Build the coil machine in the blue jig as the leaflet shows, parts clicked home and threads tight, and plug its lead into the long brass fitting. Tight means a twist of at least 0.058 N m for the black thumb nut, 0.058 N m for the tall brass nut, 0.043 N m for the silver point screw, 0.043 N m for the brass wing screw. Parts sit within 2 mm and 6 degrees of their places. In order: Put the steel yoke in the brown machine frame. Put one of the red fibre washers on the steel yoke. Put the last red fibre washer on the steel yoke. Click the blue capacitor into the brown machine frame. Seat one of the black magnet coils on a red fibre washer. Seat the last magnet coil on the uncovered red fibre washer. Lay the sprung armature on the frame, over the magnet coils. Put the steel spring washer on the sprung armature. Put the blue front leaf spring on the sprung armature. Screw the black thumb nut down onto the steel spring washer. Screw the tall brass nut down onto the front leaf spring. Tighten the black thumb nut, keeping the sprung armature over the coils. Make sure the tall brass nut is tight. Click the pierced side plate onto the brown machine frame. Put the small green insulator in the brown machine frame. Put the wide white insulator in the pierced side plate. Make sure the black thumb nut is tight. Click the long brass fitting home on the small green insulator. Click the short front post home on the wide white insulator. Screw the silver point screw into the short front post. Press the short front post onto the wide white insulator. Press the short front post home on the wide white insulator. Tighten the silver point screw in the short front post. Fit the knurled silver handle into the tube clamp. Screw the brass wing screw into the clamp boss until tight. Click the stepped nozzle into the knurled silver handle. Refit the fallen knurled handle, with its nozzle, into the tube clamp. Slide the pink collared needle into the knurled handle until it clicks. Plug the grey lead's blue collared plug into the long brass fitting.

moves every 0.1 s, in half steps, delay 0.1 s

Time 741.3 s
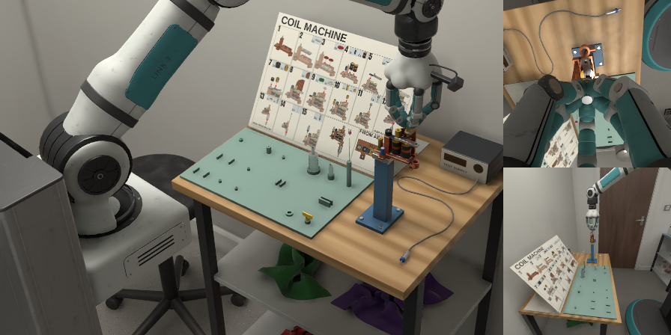C536 R565723585499600500406499533007t500488646i511496646m507510646r493509646l489497646e483621539

R498498498500604500500
R498498498500604500500
R498498498500606498500
R498498498500606498500
R498498498500604500500
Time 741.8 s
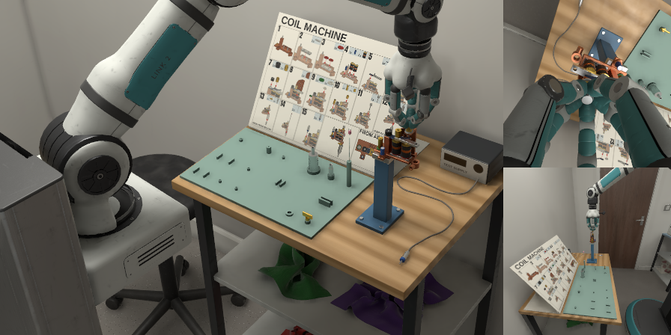C536 R565723585500600500473500596007t500488646i511496646m507510646r493509646l489497646e482620539

R500498498500604502500
R500498498500604500500
R498496498500604500500
R498496498500606500500
R500498498500606500500
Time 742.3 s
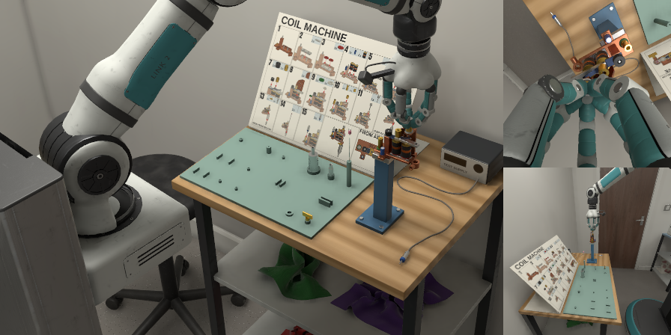C536 R565723585500600500571500570007t500488646i511496646m507510646r493509646l489497646e482620539

R500496498500604498500
R498496498500604498500
R498496498502604500500
R500496498502604500500
R500496498500606500500m490485488l517505489
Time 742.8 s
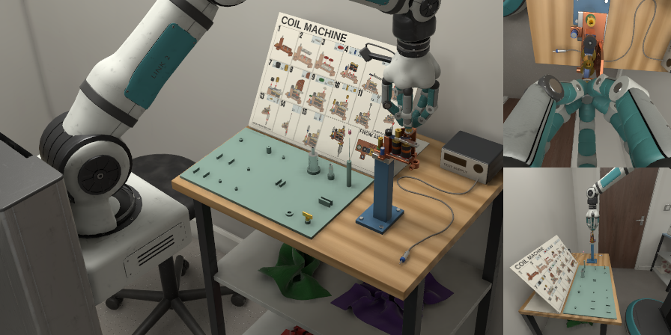C536 R565723585500600500598500482007t500488646i511496646m507510646r493509646l489497646e482620539

R498496498500606500500
R500496498500604500500
R500496498500604500500
R498496498500606500500
R498496498500606498500
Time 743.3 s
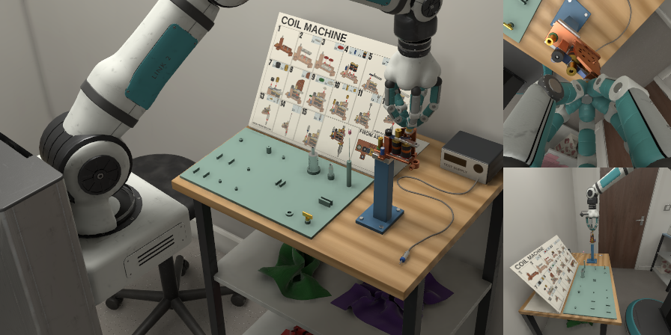C536 R565723585500600499549500413007t500488646i511496646m507509646r493509646l489496646e482621539

R500496498500604498500
R498496498500604500500
R498496498500604500500
R500496498500604500500
R498496498500578500500
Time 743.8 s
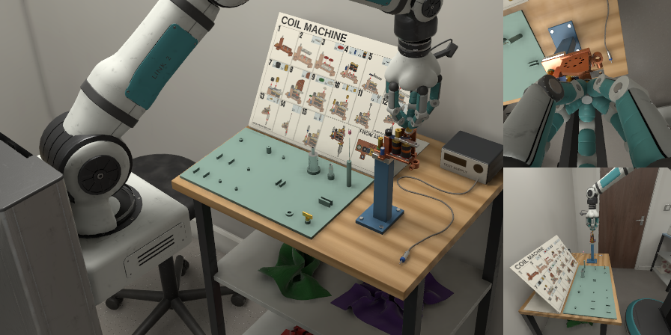C536 R565723585499600499456499410007t500488646i511496646m507510646r493509646l489497646e482621539

R498496498500536500500
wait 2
R498496498500500500500
Rt500512493i484505489m491486489r509486489l516504489
Rt500506497i492503496m495493496r504493496l508502496
Rt500499500i499500500m499500500r500500501l500500501
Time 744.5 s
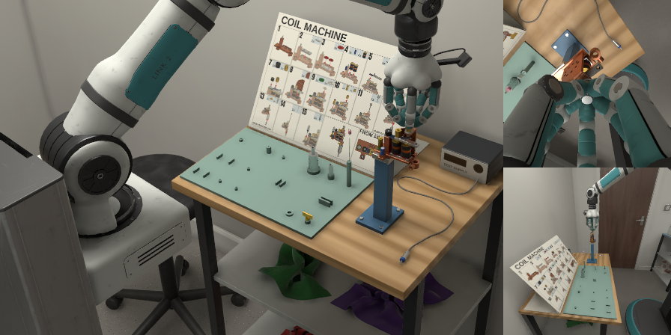C536 R565723585499600500428499431008t500488646i511496646m507510646r493509646l489496646e483621539

Ri501500500m500501500r500501500l499500500
Rm500500499r500500499
Rt500500499i500500499m500500499r500500499l500500499
Rt500499499i501500499m501501499r499501499l499500499
Rt500495499i505499499m503504499r497504499l495498499
Rt500495500m503504500r497504500l495498500
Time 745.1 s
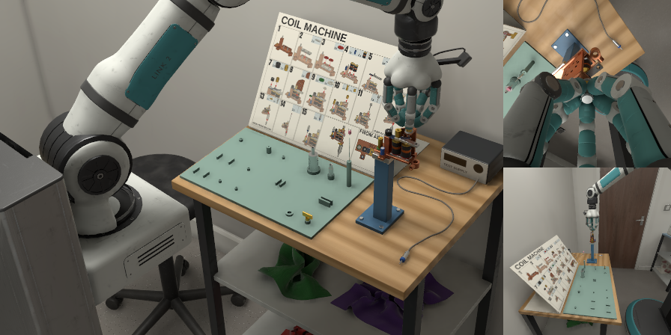C536 R565723585499600500428499431014t500485646i514495646m509512646r491512646l486496646e483621539

Rl496499501
Ri502499501m501501501
R500498498500474500500
R500498498500432500500
R498498498500402500500
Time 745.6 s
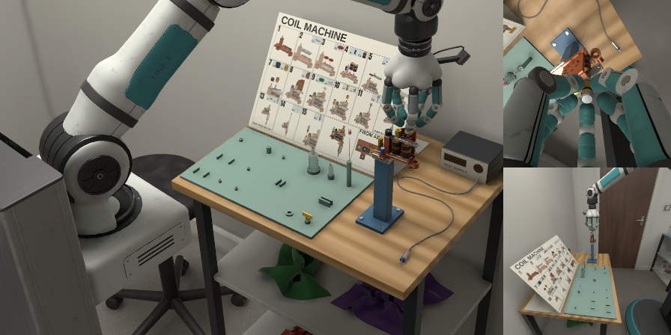C536 R565723585499600499438499422021t500481646i518494647m511515647r489515646l482495647e483621539

R498498498500394500500
R498498498500394500500
R498498498502394500500
R500498498502394500500
R500498498500394500500
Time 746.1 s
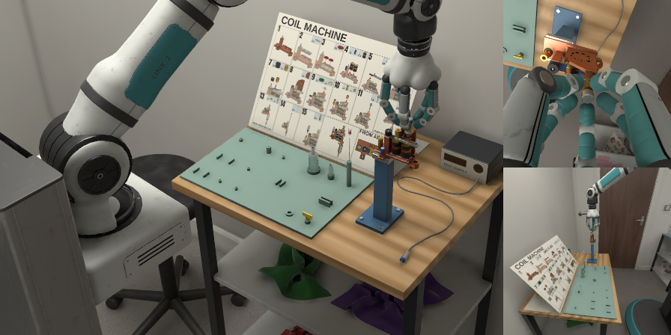C536 R565722585500600500539500408021t500481646i518494647m511515647r489515646l482495647e482620539

R500500498500394500500
R498498498500394500500
R498498496500394500500
R498498498500394500500
R498498498500394500500
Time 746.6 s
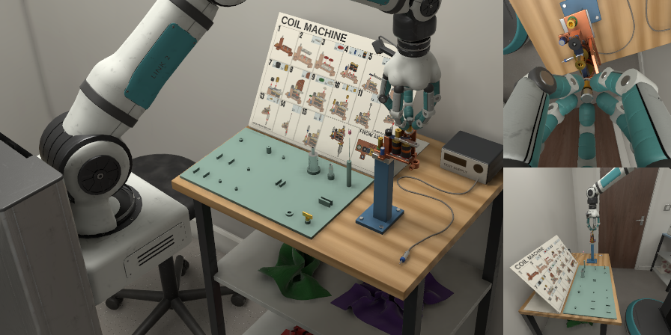C536 R565723584501600500598499481021t500481646i518494647m511515647r489515646l482495647e482620539

R498498498500394500500
R500498498500394500500
R500500498500394500500
R498500498500394500500
R498498498500394500500
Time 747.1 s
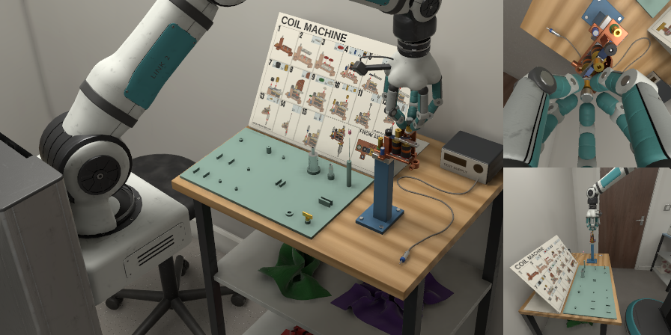C536 R565723585501600500570499571021t500481646i518494647m511515647r489515646l482495647e482620539

R498496498500394500500
R498498498500396500500
R500498498500396500500
R500498498500394500500
R498498498500394500500
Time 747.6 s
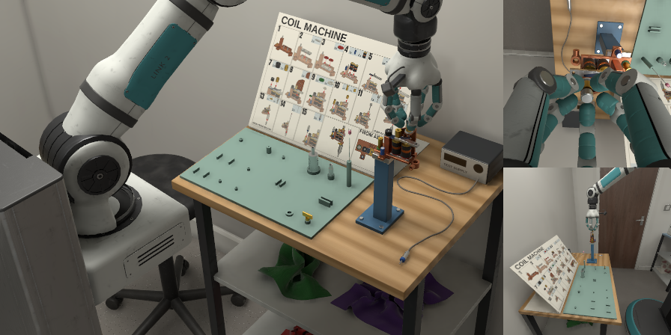C536 R565723585500600501491499600021t500481646i518494647m511515647r489515646l482495647e482620539

R498498498500394500500
R500498498500394500500
R500498498500394500500
R500498498500394500500
R498498498500394500500
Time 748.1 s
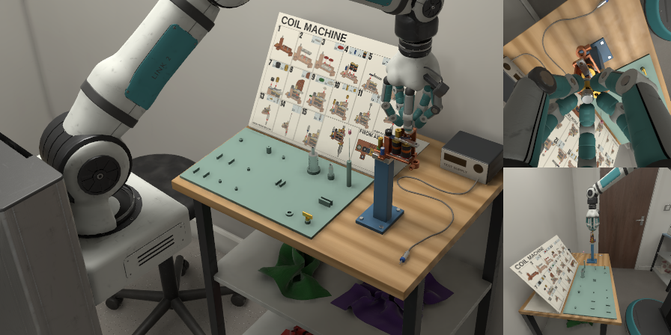C536 R565723585499600500408499539021t500481646i518494647m511515647r489515646l482495647e483621539

R498498498500394500500
R498498498502406500500
R498498498502446500500
hold
R500498498500498498500
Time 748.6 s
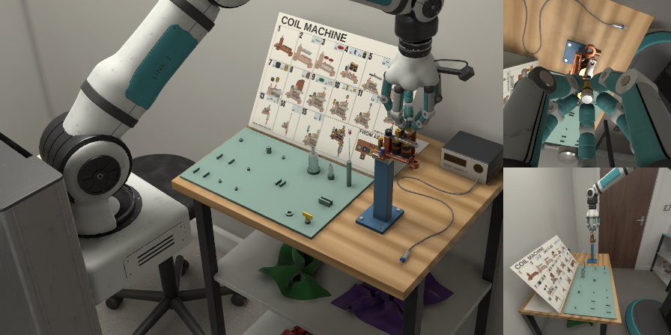C536 R565723585499600500403499477021t500481646i518494647m511515647r489515646l482495647e483621539

hold
R498498498500500500500
Rt500502500i497501500m498498500r501499500l503501500
Rt500505500i495502500m497496500r503497500l505501500
Ri495502500m497496500l506501500
Rt500505500i494502499m497495499r503496500l506502499
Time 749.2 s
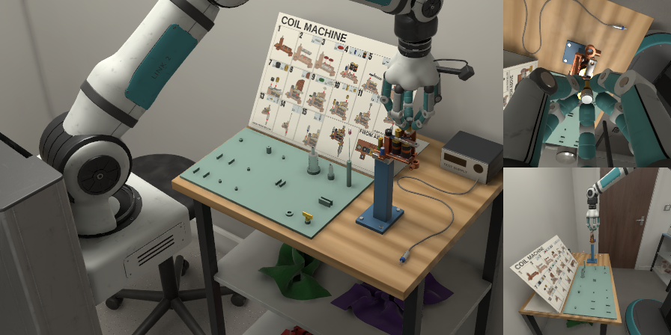C536 R565723585499600500403499476018t500483646i516495647m510514647r490514646l484495647e483620539

Rt500505500i494502499m497495499r503496500l506502499
Rt500505500i494502499r502496500l501501499
Rt500501499i498500499m499499499r501499499l502501499
Rt500505496i491502495m495493495r505493495l510503495
Rt500510494i486504491m491488491r508489491l516505491
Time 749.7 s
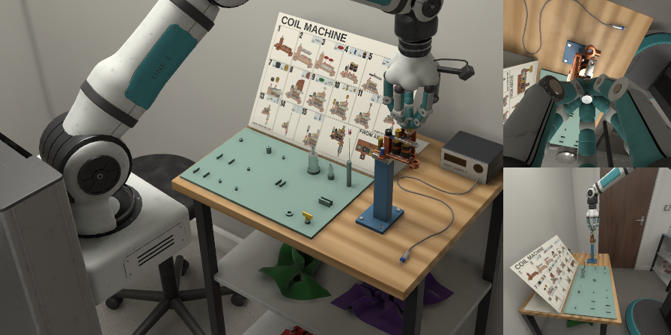C536 R565723584499600500403499476010t500487647i512496648m508511647r492511647l487496647e483620539

Rr508489492l515504491
Rt500509495
Ri486504491l514504491
Rt500509495m492488492
Rm492488491l515504491
Rt500510494i485505491r508489492
R498496498500502500500i485505490m491487491l516505490
R498496498500510500500r508488492
R498498498500526500500i484505490
R498498498500560500500t500511494m490486490r509488491l517505490
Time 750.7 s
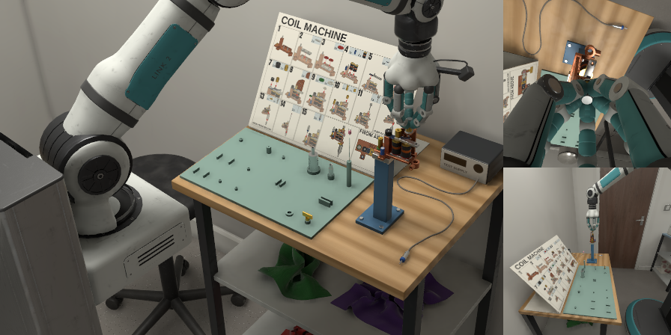C536 R565723585499600500402499482008t500488646i511497646m507510646r493510646l489497647e483620539

R498498498500590500500i484505489l517505489
R500498498500604500500t500512493i483505488m490485489r510487490l518505488
R500496498500606500500i482506488r510486490l519505488
R498496498500604500500
R498496498500604500500m489485488
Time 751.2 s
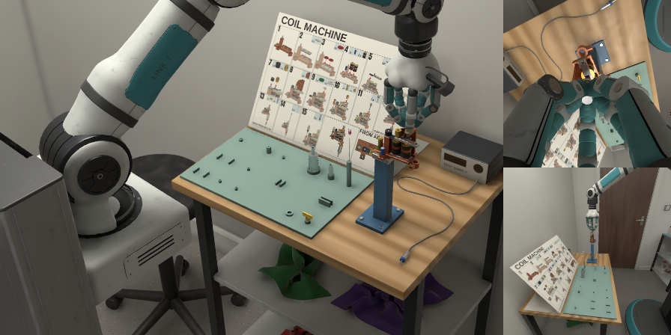C536 R565723585499600500421499562007t500488646i511497646m507509646r494510646l489497647e482620539

R498496498500604500500
R498496498500604500500
R498496498500606500500
R500496498500606500500
R500496498500604500500
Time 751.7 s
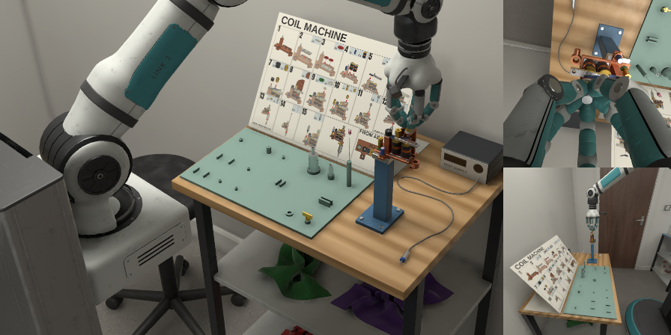C536 R565723585500600501506499600007t500488646i511497646m507509646r493510646l489497647e482620539

R498496498500604500500
R498496498500604500500
R498496498500604500500
R500496498500606500500
R500496498500606500500
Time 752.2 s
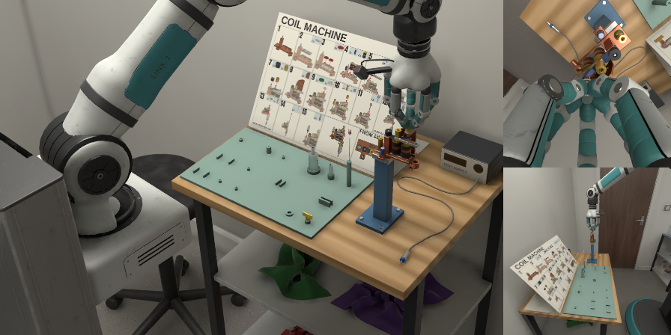C536 R565723585500600500585500552007t500488646i511497646m507509646r494510646l489497647e482620539

R498496498500604500500
R498496498500604500500
R500496498500606500500
R500496498500606498500
R498496498500604498500
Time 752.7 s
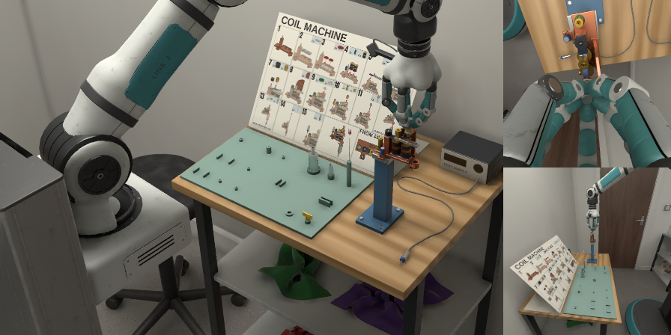C536 R565723585500600499591500459007t500488646i511496646m507509646r494510646l489496647e482620539

R498496498500604500500
R500496498500604500500
R500496498500604500500
R498496498500604498500
R498496498500606498500
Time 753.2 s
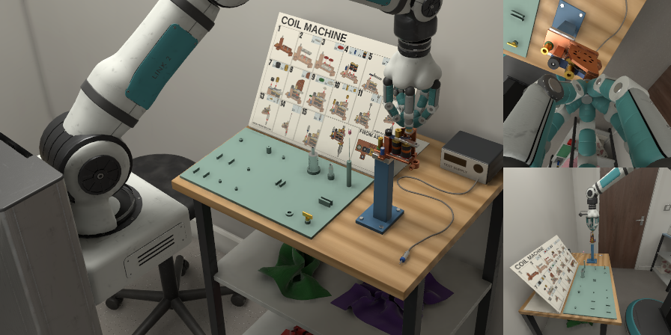C536 R565723585499600499518499402007t500488646i511497646m507509646r493510646l489496647e483621539

R498496498500606500500
R500496498502604500500
R500496498500602500500
R498496498500570500500
R498496498500530500500
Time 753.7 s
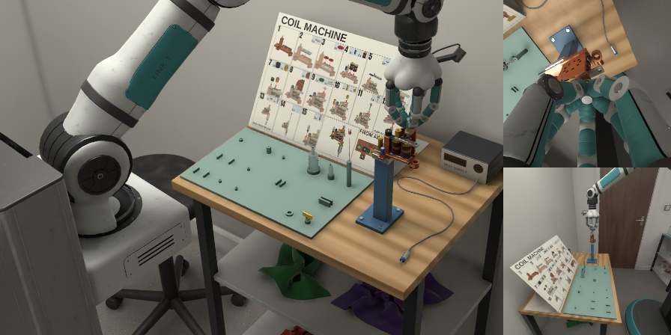C536 R565723585499600500432499427007t500488646i511497646m507509646r493510646l489496647e483621539

hold
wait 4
R498494498
hold
hold
Rt500508496i489503494m494491494r506491494l512503493
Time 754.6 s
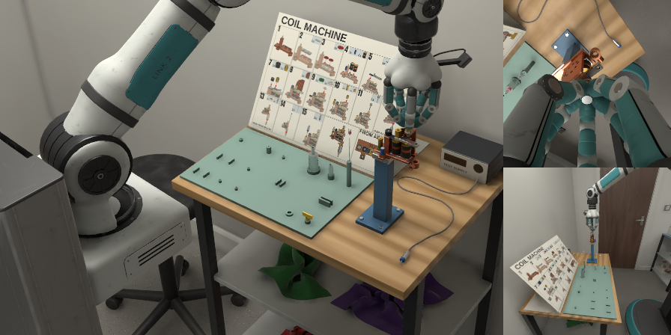C536 R565723585499600500427499431008t500488647i511496647m507510646r493510646l489496647e483621539

Rt500501499i498501499m499498499r501498499l502500499
Rt500499500i501500500m500501500r500501500l499500500
Rr500501500
Rt500500499i500500499m500500499r500501499l500500499
Rt500499499i501500499m500500499r499501499l499500499
Rt500496499i504499499m502503499r498503499l496499499
Rt500495500i505498500m503504500r497504500l495498500
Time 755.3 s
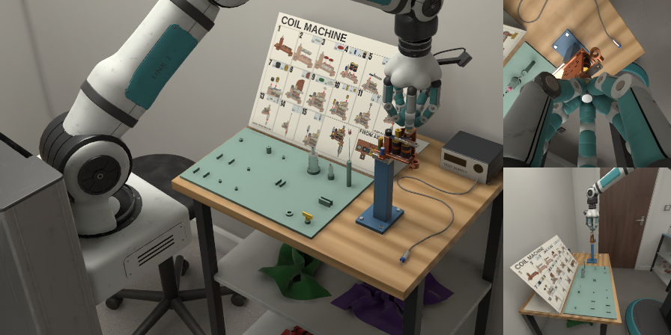C536 R565722585499600500427499431012t500486646i514496647m508511646r492512646l486496647e483620539

Ri504499500
Rr498502501
R500498498500484500500
R500498498500444500500
R498498498500408500500
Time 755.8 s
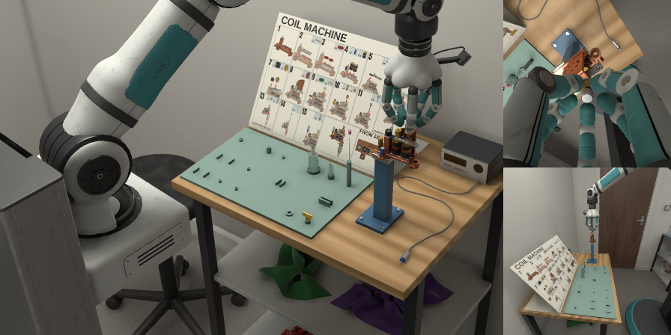C536 R565722585499600499441499420022t500481646i518495646m511515647r489515647l482494647e483621539

R498498498500396500500l501500500
R498498498500394500500
R498498498502394500500
R498498498502394500500
R500498496500394500500
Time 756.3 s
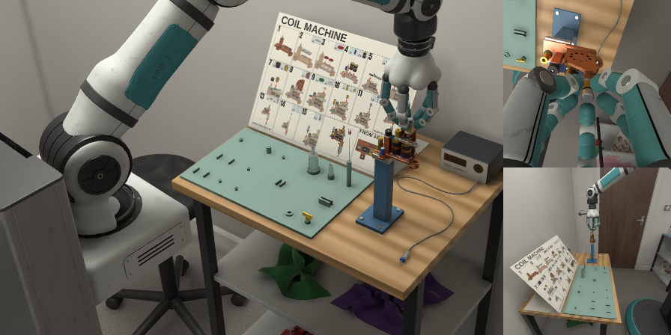C536 R565722585500600500533500406022t500481646i518495646m511515647r489515647l483494647e482620539

R500498498500394500500
R498498498500394500500
R498498498500394500500
R498498498500394500500
R500498498500394500500
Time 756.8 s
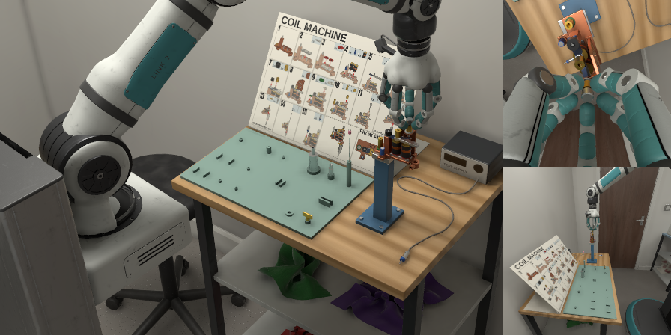C536 R565722584501600499597499475022t500481646i518495646m511515647r489515647l483494647e482620539

R500498498500394500500
R498498498500394500500
R498498498500394500500
R498498498500394500500
R498500498500394500500
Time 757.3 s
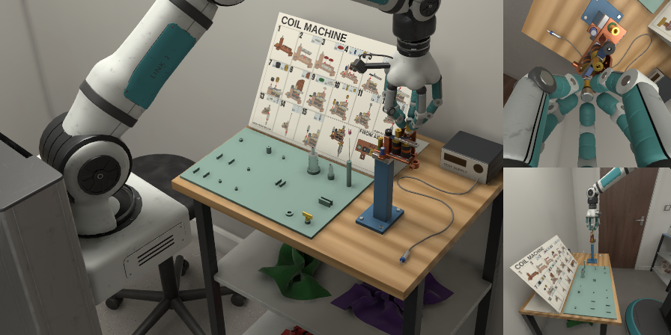C536 R565722585501600500575499567022t500481646i518495646m511515647r489515647l483494647e482620539

R498500498500394500500
R500498498500394500500
R500498498500394500500
R498498496500394500500
R498498496500396500500
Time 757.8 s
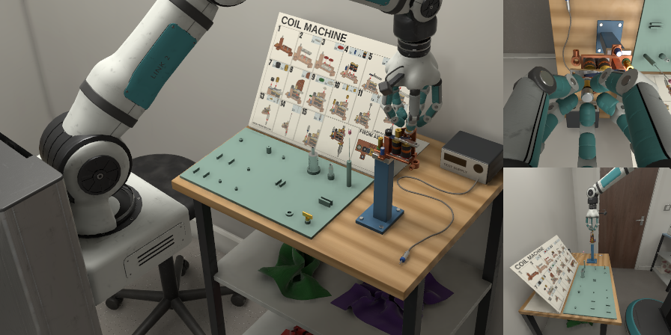C536 R565723585500600501496499600022t500481646i518495646m511515647r489515647l483494647e482620539

R498498498500396500500
R500498498500394500500
R500498498500394500500
R500498498500394500500
R498498498500394500500
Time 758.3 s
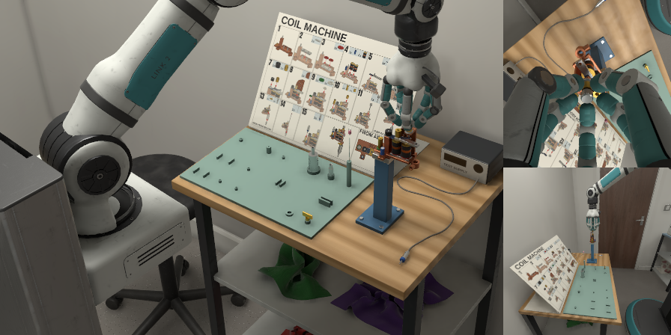C536 R565723584499600500410499544022t500481646i518495646m511515647r489515647l483494647e483620539

R498498498500394500500
R498496498500398500500
R498496500500432500500
hold
hold
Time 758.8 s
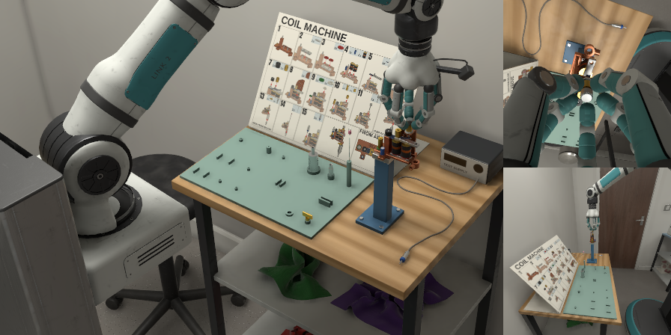C536 R565722585499600499403499477022t500481646i518495646m511515647r489515647l483494647e483621539

hold
hold
hold
R500500498
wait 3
Rt500503500i498500500m498497500r502497500l503501500
Rt500504500i496501500m497496500r503496500l505502500
Rt500504500m497496500r503496500l505502500
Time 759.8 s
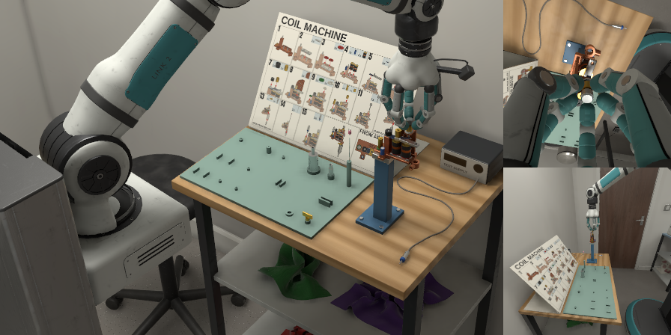C536 R565723585499600500403499477021t500482646i518495646m511515647r489515647l483494647e483621539

Rt500505500i496501500m497496500r503496500l506502500
Rt500504500i495501500m497496500r503496500l506502500
Rt500505500i496501500m497495500r503495500l501501499
Rt500499500i495502500m500499499r500499499
Rt500505497i494502496m495493495r504494495l509503495
